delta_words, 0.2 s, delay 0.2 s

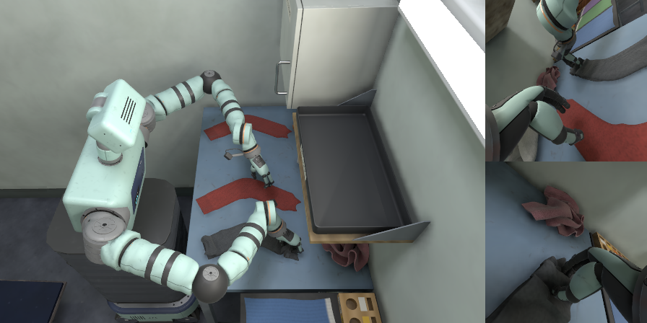R 134 1057 484, -4 100 2, 90 5 -43, 26, tips 13 20 104, 17 59 105, 4 58 105. L 42 979 707, 0 100 1, -72 0 69, 43, tips 13 -12 105, 17 -67 105, 3 -67 105. Base. Camera 1072, -2 77 63, 100 2 0

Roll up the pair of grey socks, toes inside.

R left 6 down 3 away 2 tipaway 0 close 12t500506500i500492500m500494500 L right 0 open 1t500500500i500501500m500500500
